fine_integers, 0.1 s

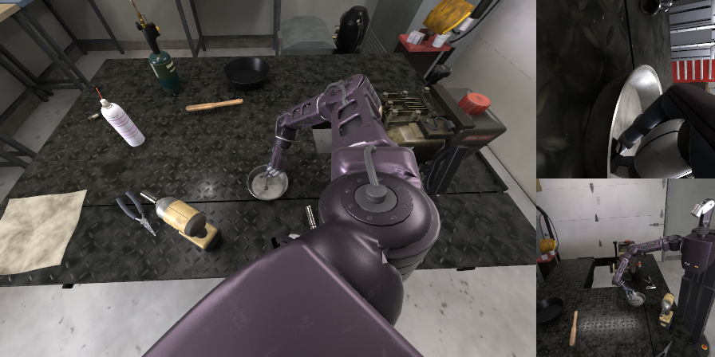R 378 -322 21, 32 49 -81, -88 47 -6, 0, tips 12 31 105, 14 46 106, 5 37 57, -8 34 51, -18 33 46. Base. Head -44 59. Camera 100 -50 635, 37 -35 -86, -69 -72 0
37784,-32198,2070,-13293,21781,3529,0,1197,3107,10453,1423,4601,10628,537,3674,5652,-786,3373,5112,-1754,3300,4607,0,0,0,-7634,10298

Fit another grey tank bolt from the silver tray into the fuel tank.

38293,-32821,4971,-13626,21501,3129,55,1397,3808,10303,1471,3903,10378,536,3672,5549,-791,3383,5037,-1733,3296,4533,7,3,0,-7632,10294
